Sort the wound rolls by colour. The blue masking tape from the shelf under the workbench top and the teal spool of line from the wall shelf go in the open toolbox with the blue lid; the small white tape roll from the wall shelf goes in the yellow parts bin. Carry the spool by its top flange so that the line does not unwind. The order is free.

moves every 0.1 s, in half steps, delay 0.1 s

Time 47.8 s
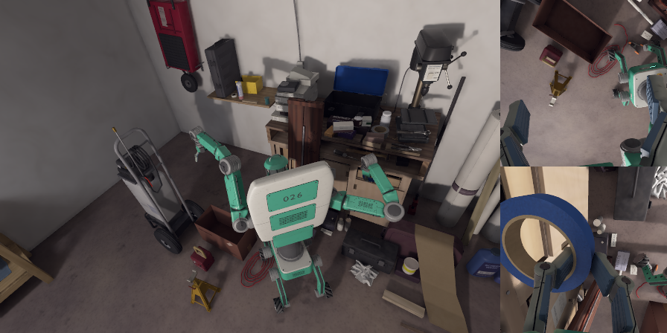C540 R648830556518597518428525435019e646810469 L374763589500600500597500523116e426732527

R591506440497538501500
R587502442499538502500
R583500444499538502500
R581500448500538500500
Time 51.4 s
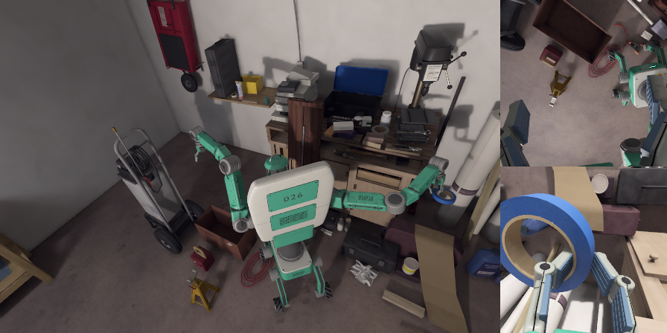C540 R726822508514598486430520568019e648796475 L374762589500600500597500523116e426732527

R498468496e500470500 L498472496e505468499
R499466497e502470501 L499466497e504468500
R499458497e501462503 L498458499e504460500
R498452499e501458503 L498454499e502456501
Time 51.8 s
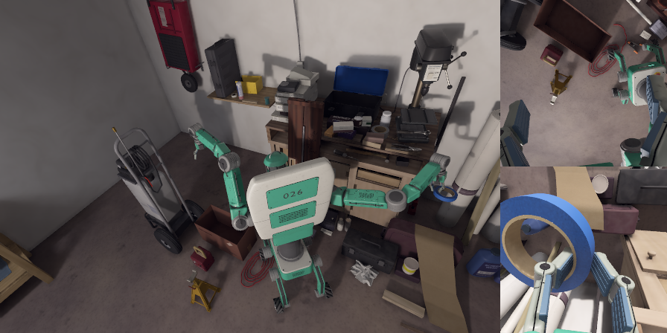C540 R726816508514598486430520568019e648790475 L374756589500600500597500523116e426727527

R498444499e501452503 L497448498e500454500
R498438499e501450505 L498442496e499456502
R498446499e502454504 L498448496e502456501
R499450497e501456503 L498454499e503456499
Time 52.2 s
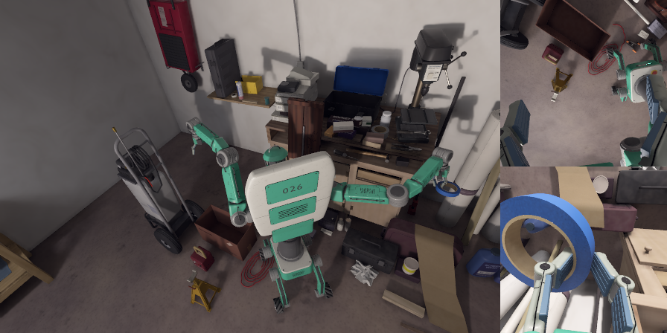C540 R726804508514598486430520568019e648780475 L374745589500600500597500523116e425717527

R499452497e501456503 L498454499e503456499
R497450498e501456503 L498452499e503456499
R497452498e501458503 L498454496e503456499
R499454497e501460503 L498456496e504456500
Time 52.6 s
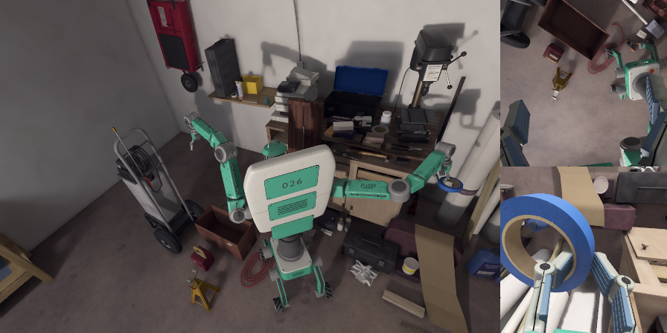C540 R726795508514598486430520568019e648770475 L374736589500600500597500523116e425708527

R499454497e502458504 L498456496e504456500
R498454499e501458503 L498456499e504456500
R498452499e501456503 L498454499e504456500
R498452499e501458503 L497456498e504456500
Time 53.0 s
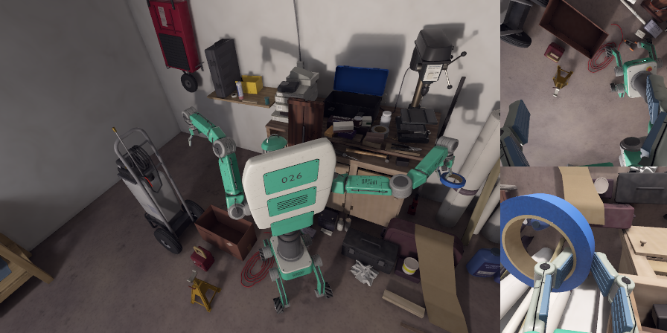C540 R726786508514598486430520568019e648761475 L374727589500600500597500523116e425699527

R498450496e501456503 L498454496e503456499
R497452498e501458503 L499454497e503458499
R498454499e501458503 L499454497e504458500
R498454499e502460504 L497458498e504458500
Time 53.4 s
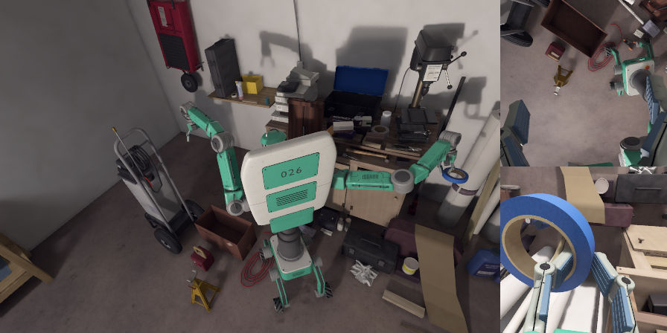C540 R726777508514598486430520568019e648752475 L374718589500600500597500523116e425690527

R499454497e502460504 L497458498e504456500
R498454496e502460501 L497458498e504456500
R497452498e501456503 L499452497e504456500
R498452499e501456503 L499454497e504456500
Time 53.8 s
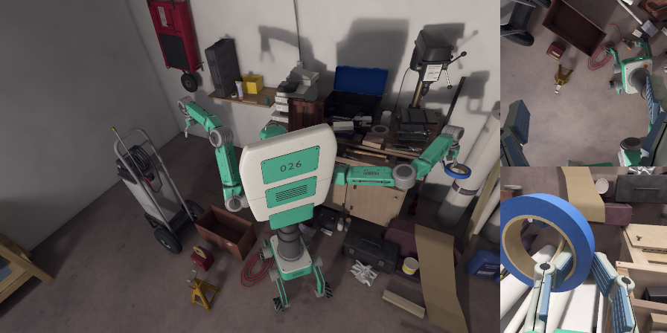C540 R726768508514598486430520568019e648743475 L374709589500600500597500523116e425681527

R498454499e502458504 L498456496e504456500
R499452497e502458504 L497454498e503456499
R498452496e501458503 L497454498e504456500
R497450498e501456503 L498454496e504456500
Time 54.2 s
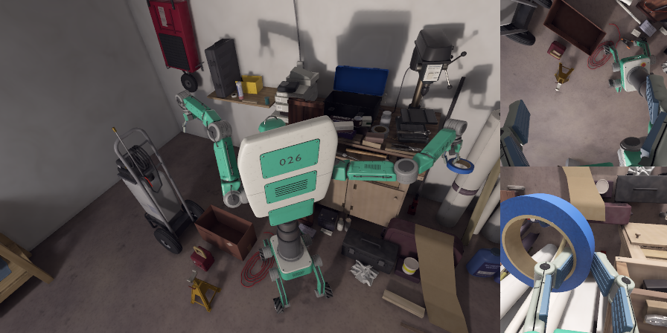C540 R726759508514598486430520568019e648734475 L374700589500600500597500523116e425672527

R497454498e501458503 L498458496e504458500
R498454499e502458504 L499454497e503458499
R499452497e502458504 L498454499e503458499
R498452499e502458504 L497454498e504456500
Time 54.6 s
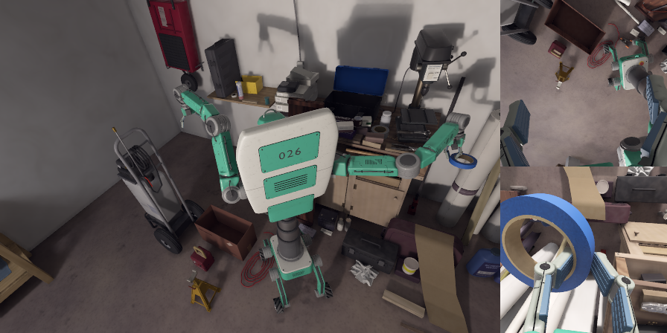C540 R726750508514598486430520568019e648725475 L374691589500600500597500523116e425663527

R497454498e501458503 L497456498e504456500
R497452498e501456503 L498454496e504456500
R498452496e501458503 L498456496e505456499
R499452497e502458504 L498454496e504456500
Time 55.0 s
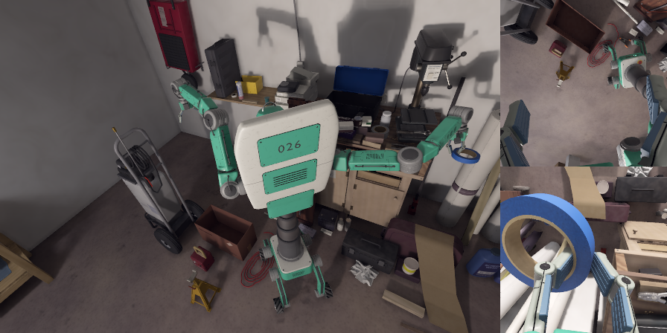C540 R726741508514598486430520568019e648716475 L374682589500600500597500523116e425654527

R498454499e502458504 L499456497e504456500
R498454499e502458504 L498456499e504456500
R497452498e501456503 L497454498e504456500
R498452496e501456503 L498454496e504456500
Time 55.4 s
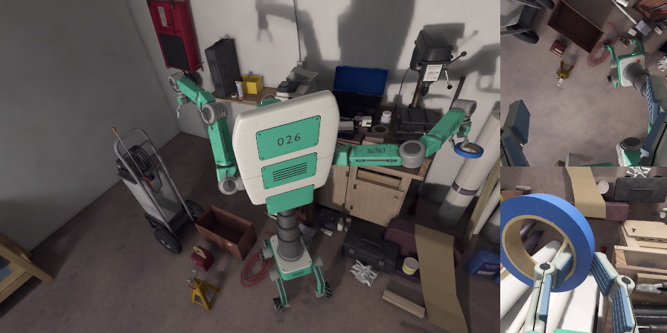C540 R726732508514598486430520568019e648707475 L374673589500600500597500523116e425645527

R498456496e501460503 L498458496e507456500
R498462496e502464501 L498466496e509456501
R497470498e502470501 L498472496e509464501
R498478499e501480503 L498480496e507476500
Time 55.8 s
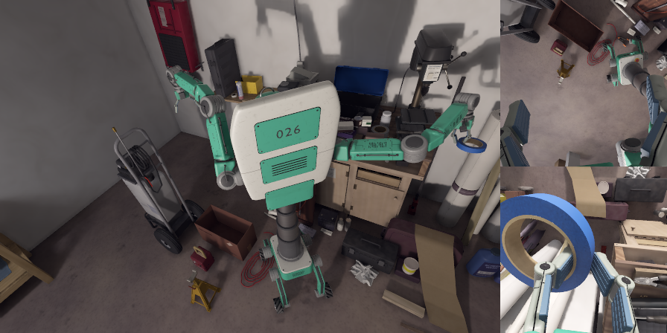C540 R726725508514598486430520568019e648698475 L374665589500600500597500523116e425636527

R498484499e502490504 L497486498e504488500
R498488496
hold
L498496496
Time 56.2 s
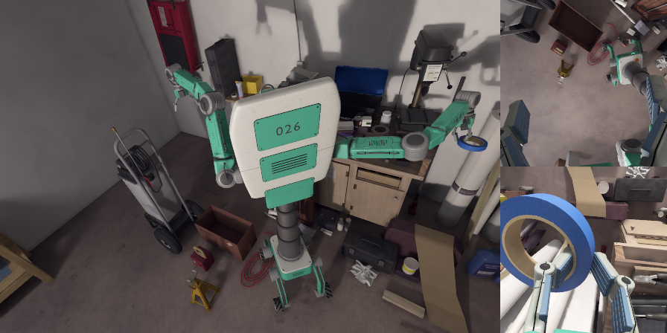C540 R726723508514598486430520568019e648696475 L374663589500600500597500523116e426632527

hold
hold
hold
B493503499
B482507497
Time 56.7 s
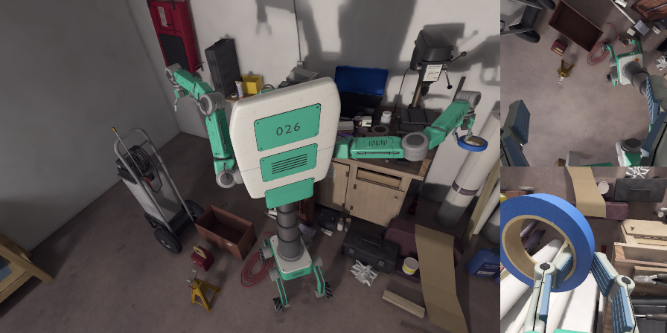C540 R726722508514598486430520568019e648695475 L374663589500600500597500523116e426632527

B469513494
B458518492
B448522490
R491490492 B442524490
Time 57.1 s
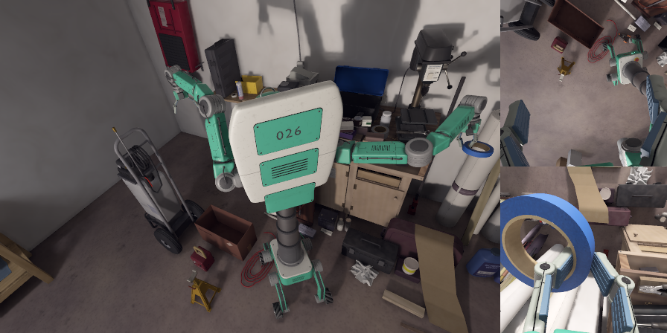C540 R725723493514598485431520569019e645695460 L374663580500600499598501521116e424632516

R493492496501500498500 B440525489
R497496501 B441525489
B445523489
B453519491
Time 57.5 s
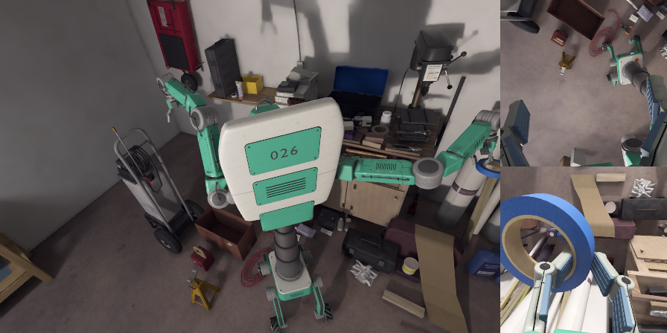C540 R719722459514598486433520572019e639695429 L370663556500600500598500518116e419632493

B463515493
B475510495
B487505498
B499504505
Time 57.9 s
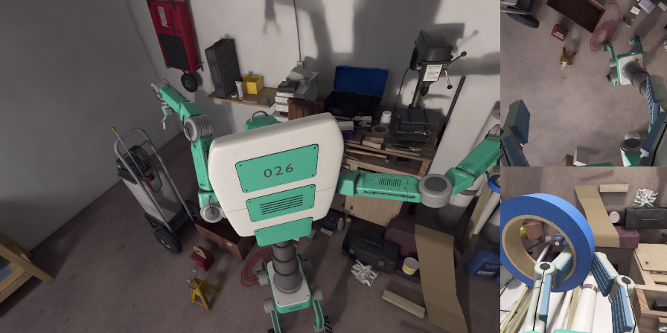C540 R715722436514598486435520573019e635696410 L369663541500600500599500516116e417632477

B509508519
B516516535
B520524549
B524531560
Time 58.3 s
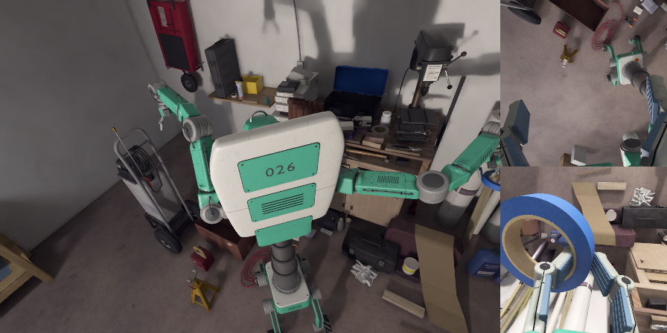C540 R714724450513598486431519570019e633696419 L364662538499600500598501521116e412632475

B527535569
B529537574
B529536575
B528533571
